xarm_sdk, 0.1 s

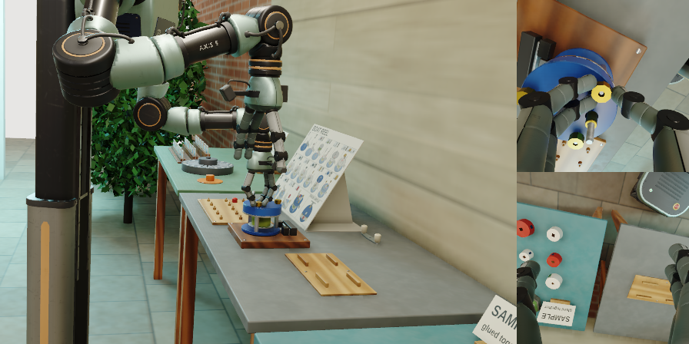R 384 -371 349, 3 0 -100, -50 87 -1, 126, tips 0 -75 146, 12 74 147, -12 74 147. L 370 256 126, 0 0 -100, -79 -61 0, 13, tips 0 17 146, 12 -14 147, -12 -13 147. Base. Camera 407 -1477 519, -2 98 -18, 100 4 7
right.set_servo_cartesian([383.6, -370.8, 348.8, -179.4, 1.4, -149.9])
right.set_gripper_position(850)
right.move_thumb(0.0, -74.9, 145.6)
right.move_index(11.5, 73.7, 146.7)
right.move_middle(-11.5, 73.7, 146.7)
left.set_servo_cartesian([370.4, 255.9, 126.3, 180.0, 0.2, -52.5])
left.set_gripper_position(89)
left.move_thumb(0.0, 16.6, 145.7)
left.move_index(11.5, -14.4, 147.2)
left.move_middle(-11.5, -13.0, 146.7)
base.move(0.0, 0.0, 0.0)

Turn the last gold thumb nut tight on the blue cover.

right.set_servo_cartesian([383.5, -370.9, 348.8, -179.4, 1.4, -149.9])
right.move_index(11.5, 73.6, 146.8)
right.move_middle(-11.5, 73.6, 146.8)
left.set_servo_cartesian([369.8, 256.6, 126.1, 179.9, 0.2, -82.1])
left.set_gripper_position(0)
left.move_thumb(0.0, 6.5, 141.7)
left.move_index(11.5, -7.9, 144.2)
left.move_middle(-11.5, -8.5, 144.7)
base.move(0.0, 0.1, 0.0)
